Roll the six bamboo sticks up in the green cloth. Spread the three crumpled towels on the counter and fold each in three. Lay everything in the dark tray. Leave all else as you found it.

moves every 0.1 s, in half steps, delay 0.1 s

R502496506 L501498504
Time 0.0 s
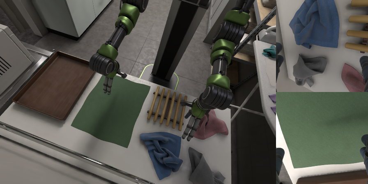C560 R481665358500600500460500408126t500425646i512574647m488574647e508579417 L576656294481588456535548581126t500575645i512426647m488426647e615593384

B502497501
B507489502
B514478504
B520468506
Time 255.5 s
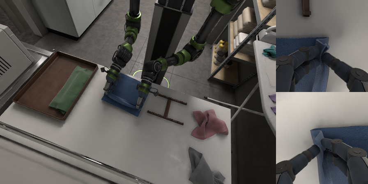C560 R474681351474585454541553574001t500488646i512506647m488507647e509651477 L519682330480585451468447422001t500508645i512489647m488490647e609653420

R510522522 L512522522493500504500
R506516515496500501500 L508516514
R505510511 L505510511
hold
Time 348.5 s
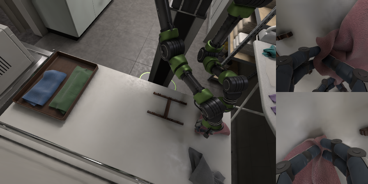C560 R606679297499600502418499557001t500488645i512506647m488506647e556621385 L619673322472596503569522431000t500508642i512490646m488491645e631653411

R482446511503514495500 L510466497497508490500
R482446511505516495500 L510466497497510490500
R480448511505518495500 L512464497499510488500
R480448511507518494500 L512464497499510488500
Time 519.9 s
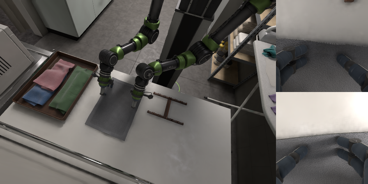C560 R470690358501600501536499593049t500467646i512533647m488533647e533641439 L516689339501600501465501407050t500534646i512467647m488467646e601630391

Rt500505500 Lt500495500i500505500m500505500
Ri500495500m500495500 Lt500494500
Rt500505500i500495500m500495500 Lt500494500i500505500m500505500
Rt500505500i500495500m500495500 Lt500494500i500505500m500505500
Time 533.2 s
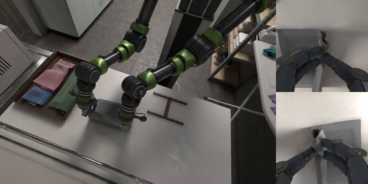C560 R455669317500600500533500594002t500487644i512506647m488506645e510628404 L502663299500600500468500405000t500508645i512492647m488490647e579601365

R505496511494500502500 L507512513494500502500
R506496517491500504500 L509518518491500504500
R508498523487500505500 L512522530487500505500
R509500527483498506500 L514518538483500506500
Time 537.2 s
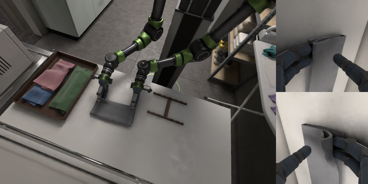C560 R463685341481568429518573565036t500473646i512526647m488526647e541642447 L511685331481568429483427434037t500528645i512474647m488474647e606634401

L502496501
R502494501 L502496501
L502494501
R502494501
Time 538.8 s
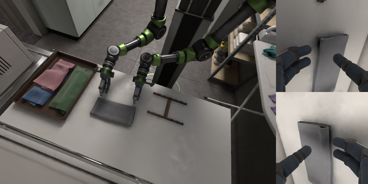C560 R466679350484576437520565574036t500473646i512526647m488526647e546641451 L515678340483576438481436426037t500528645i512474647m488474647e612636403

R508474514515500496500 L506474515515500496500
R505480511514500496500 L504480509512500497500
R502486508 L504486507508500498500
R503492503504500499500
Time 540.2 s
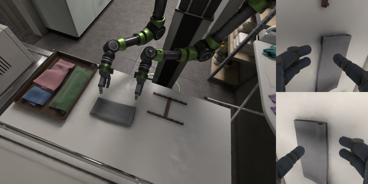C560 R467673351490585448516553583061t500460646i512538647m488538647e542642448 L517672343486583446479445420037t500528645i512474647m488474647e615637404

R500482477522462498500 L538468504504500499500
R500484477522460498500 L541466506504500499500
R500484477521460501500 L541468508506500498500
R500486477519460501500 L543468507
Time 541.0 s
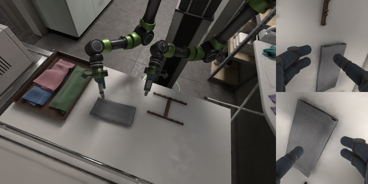C560 R466670343509595470473531591063t500459646i512539647m488539647e521639430 L531662345487586451478450416037t500528645i512474647m488474647e626640405

R504500474514458507500 L543480505506500498500
R502502477514458507500 L541482506506500498500
R504504476513458509500 L541484506506500498500
R504506476511458510500 L541484506504500499500
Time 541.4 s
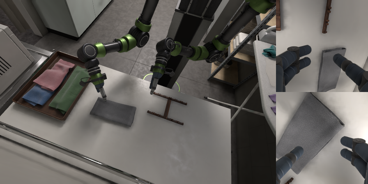C560 R467670339511598481449522583063t500459646i512539647m488539647e513635421 L538659345487588455477453415037t500528645i512474647m488474647e631641406

R504506476511458510500 L543484505503500497500
R504506476511458510500 L545484505504498499500
R505508478511458510500 L547486504506498498500
R507512478511458510500 L549486506
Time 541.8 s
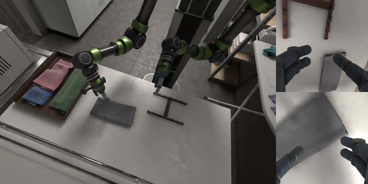C560 R467672335508599490428513568063t500459646i512539647m488539647e508631413 L546656346488589457477455413037t500528645i512474647m488474647e636641407

R505514478509458510500 L553484505
R506520476507456511500 L560482507502500499500
R505526478505458511500 L566482506
R505536480504462509500 L569482505
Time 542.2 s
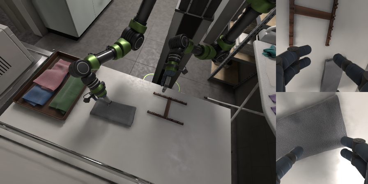C560 R467675331504600497412505547063t500459646i512539647m488539647e506626405 L555653347488590459477457413037t500528645i512474647m488474647e644642409

R504540484504470507500 L565484504
R505534488502478506500 L550488503
R504524493501486504500 L533492502
hold
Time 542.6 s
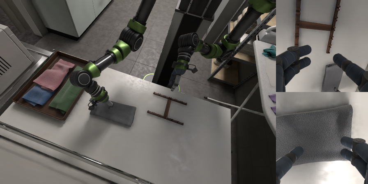C560 R468683328500600500405500530063t500459646i512539647m488539647e505624401 L566651348489590459477457412037t500528645i512474647m488474647e651641412

R500504500
L502498501
hold
hold
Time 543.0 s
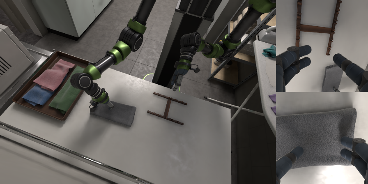C560 R468683327499600500404499529063t500459646i512539647m488539647e504623401 L566651347489590459477457412037t500528645i512474647m488474647e652641412

hold
R502500501
R502504501
R502510501
R502512501
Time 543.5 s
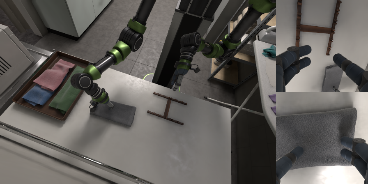C560 R468684327499600500404499529063t500459646i512539647m488539647e504624401 L566651347489590459477457412037t500528645i512474647m488474647e652641412

R502514501
R502514501
R501512502
R500508500
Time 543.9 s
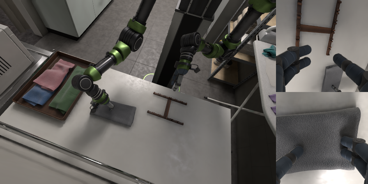C560 R468687327499600500404499529063t500459646i512539647m488539647e504623401 L566651347489590459477457412037t500528645i512474647m488474647e652641412

hold
R502502501
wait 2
R502502501
R502502501501500502500
hold
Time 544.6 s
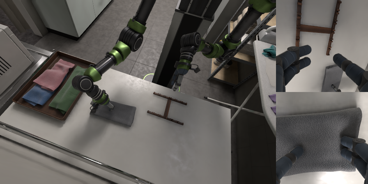C560 R468688327499600500404499529063t500459646i512539647m488539647e504623401 L566651347489590459477457412037t500528645i512474647m488474647e652641412

hold
hold
Rt500505500i500495500m500495500
hold
Rt500505500
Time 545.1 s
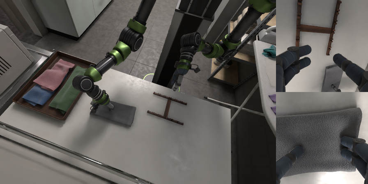C560 R468688327498600500404498529058t500462646i512537647m488537647e505623401 L566651347489590459477457412037t500528645i512474647m488474647e652641412

Rt500505500i500495500m500495500
Rt500505500i500495500m500495500
Rt500505500i500495500m500495500
Rt500505500i500495500m500495500
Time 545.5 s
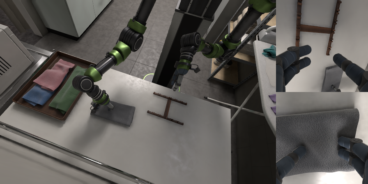C560 R468688327498600500404498529051t500466646i512534647m488534647e505623401 L566651347489590459477457412037t500528645i512474647m488474647e652641412

Rt500505500i500495500m500495500
Rt500505500i500495500m500495500
Rt500505500i500495500m500495500
Rt500506500i500495500m500495500
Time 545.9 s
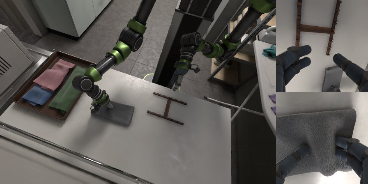C560 R468688327498600500404498529042t500470646i512529647m488529647e505623401 L566651347489590459477457412037t500528645i512474647m488474647e652641412

Rt500506500i500495500m500495500
Rt500506500i500495500m500495500
Rt500506500i500495500m500495500
Rt500506500i500495500m500495500
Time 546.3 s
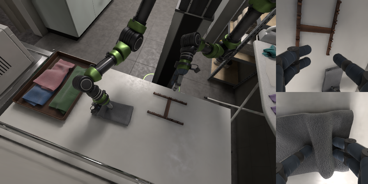C560 R468688327498600500404498529031t500476646i512525647m488524647e505623401 L566651347489590459477457412037t500528645i512474647m488474647e652641412

Rt500506500i500495500m500495500
Rt500506500i500495500m500495500
Rt500507500i500494500m500494500
Rt500507500i500494500m500494500
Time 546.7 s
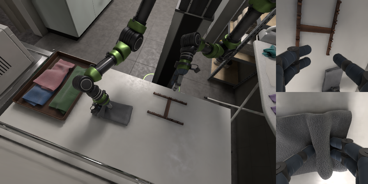C560 R468688327498600500404498529022t500481646i512521647m488520647e504623401 L566651347489590459477457412037t500528645i512474647m488474647e652641412

Rt500508499i500494499m500494499
Rt500503499i500493499m500493499
Ri500493499m500492499
Rm500497499
Ri500493499
Ri500492499
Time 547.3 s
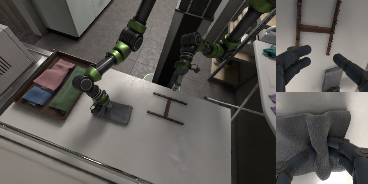C560 R468688327498600500404498529017t500483647i512516648m488518647e504623401 L566651347489590459477457412037t500528645i512474647m488474647e652641412

Rt500507497i500495498m500494498
Rt500513495i500490496m500489497
Rt500519491i500486493m500484494
Rt500519491i500485493m500483494
Rt500516493m500485494
hold
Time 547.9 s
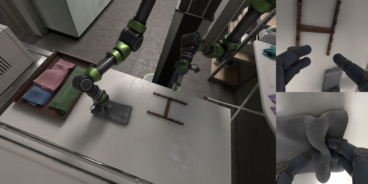C560 R468688327498600500404498529007t500489643i512513646m488514646e505623401 L566651347489590459477457412037t500528645i512474647m488474647e652641412

hold
R502494501
R502486501
R504472501
R504460501
R508446500
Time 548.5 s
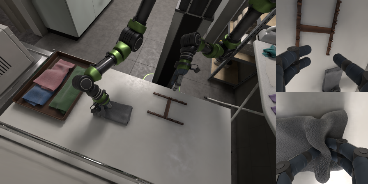C560 R468685327498600500404498529007t500490643i512513646m488514646e505624401 L566651347489590459477457412037t500528645i512474647m488474647e652641412

R512440499499502498500
R515436496499506498500
R515436496499508498500
R515434494499508498500
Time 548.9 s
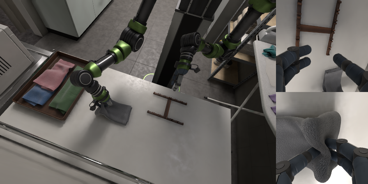C560 R470674326499600500405499532007t500490643i512513646m488514646e506624401 L566651347489590459477457412037t500528645i512474647m488474647e652641412

R511434495499510498500
R507434496499512498500
R503434497500514500500
R499434496500516500500
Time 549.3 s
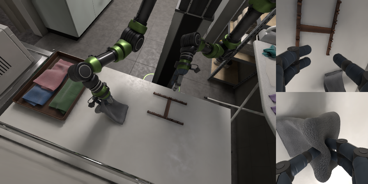C560 R472664325500600499407500537007t500490643i512513646m488514646e506624401 L566651347489590459477457412037t500528645i512474647m488474647e652641412

R499434496500518500500
R497434495500522500500
R496436493500526500500
R494440491500532500500
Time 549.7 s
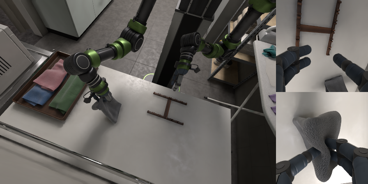C560 R471652324500600500412500548006t500490643i512513646m488514646e504622399 L566651347489590459477457412037t500528645i512474647m488474647e652641412

R492444492500536500500i500488495
R490452494500538500500
R488458495500538500500
R489466497500538500500
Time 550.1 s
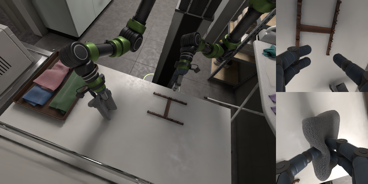C560 R469643323500600500424500565006t500490643i512513646m488514646e503621398 L566651347489590459477457412037t500528645i512474647m488474647e652641412

R487470497498538501500
R487474497498538501500
R487476497500538500500
R487480497500538500500
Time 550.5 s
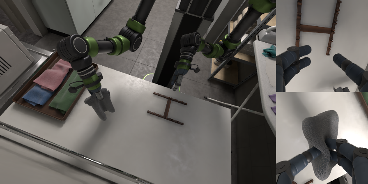C560 R466638322500600499441501581006t500490643i512513646m488514646e503621398 L566651347489590459477457412037t500528645i512474647m488474647e652641412

R487482497500538500500
R485484498500538500500
R485484498500538500500
R485486498498538501500
